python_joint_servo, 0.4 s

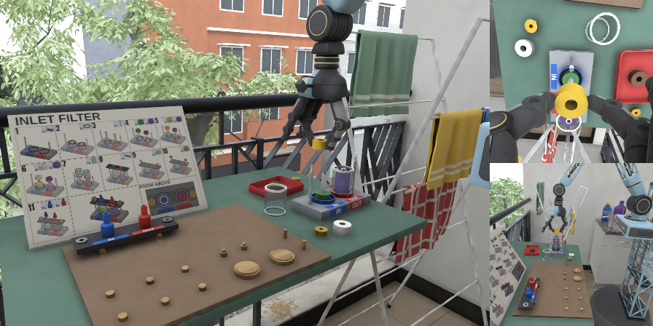R joints -7 30 0 117 0 33 0, 626 76 199, 0 0 -100, 99 14 0, 35, tips 0 -31 176, 30 100 175, 0 28 177, -30 102 174. Torso joints 586. Base. Camera -64 698 386, 83 -48 -27, -50 -87 2
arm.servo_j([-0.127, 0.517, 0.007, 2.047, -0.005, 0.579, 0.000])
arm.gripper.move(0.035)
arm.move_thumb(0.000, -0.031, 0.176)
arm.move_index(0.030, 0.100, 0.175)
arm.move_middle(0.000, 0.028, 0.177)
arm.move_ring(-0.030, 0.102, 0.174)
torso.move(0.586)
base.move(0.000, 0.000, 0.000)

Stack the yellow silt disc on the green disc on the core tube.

arm.servo_j([-0.090, 0.544, 0.003, 2.050, -0.009, 0.552, -0.037])
arm.gripper.move(0.020)
arm.move_thumb(0.000, -0.019, 0.172)
arm.move_index(0.030, 0.099, 0.175)
arm.move_middle(0.000, 0.011, 0.172)
arm.move_ring(-0.030, 0.108, 0.169)
